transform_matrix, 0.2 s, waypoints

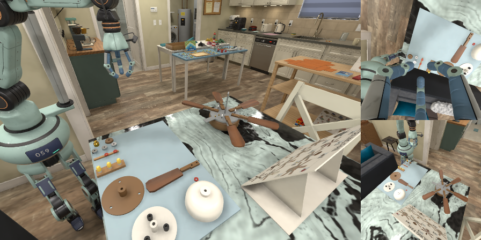R 411 325 357, 1 1 -100, 85 -52 0, 34, tips 0 -25 147, 21 12 147, -22 12 147. Base. Camera 1002 -38 574, -51 64 -57, 79 62 0
matrix: 0.520 0.854 0.008 0.411 0.854 -0.520 0.005 0.325 0.009 0.004 -1.000 0.357; gripper: 0.034; thumb: 0.000 -0.025 0.147; index: 0.021 0.012 0.147; middle: -0.022 0.012 0.147
base: 0.000 0.000 0.000

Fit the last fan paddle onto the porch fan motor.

matrix: 0.520 0.854 0.005 0.414 0.854 -0.520 0.007 0.324 0.008 0.000 -1.000 0.357
base: 0.040 -0.017 0.017
